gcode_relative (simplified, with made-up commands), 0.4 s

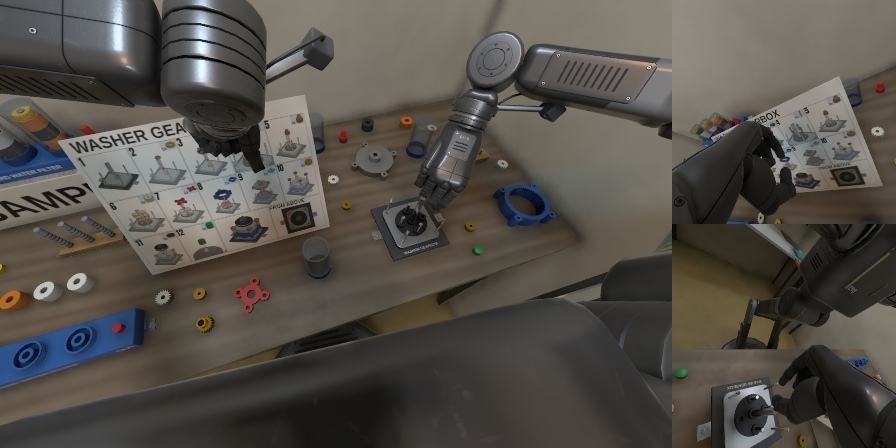R 309 -269 160, 2 3 -100, -82 57 0, 7, tips 15 31 124, 16 62 126, 7 44 73, -10 40 66, -21 39 59. L 379 58 263, 0 -1 -100, -91 -42 0, 6, tips 17 -32 106, 18 -62 108, 6 -44 75, -10 -40 66, -22 -39 59. Base. Head -12 59. Camera 72 -15 563, 48 -11 -87, -21 -98 1

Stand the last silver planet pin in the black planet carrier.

T1 G91 G1 X29.1 Y-39.3 Z-10.6 A-0.8 B0.7 C-23.2 S6.9
T1 M100 (middle) 0.0 -1.0 0.8
T2 G91 G1 X-0.1 Y-0.5 Z0.1 A0.0 B0.0 C0.0 S5.6
